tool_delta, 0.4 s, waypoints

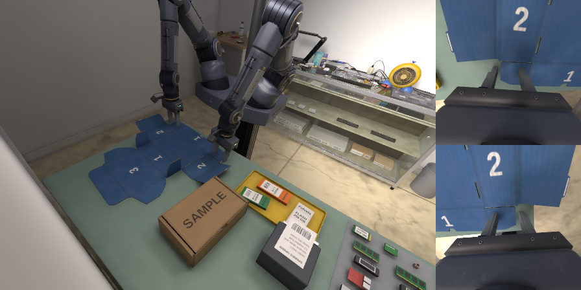R -167 570 857, 6 100 -6, -71 9 69, 46. L 65 570 631, -6 100 6, -71 -9 70, 46. Base. Camera 1405, 6 63 77, 100 -10 0

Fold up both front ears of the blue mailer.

R498492502500500500500 L499507502500500500501 B500500500
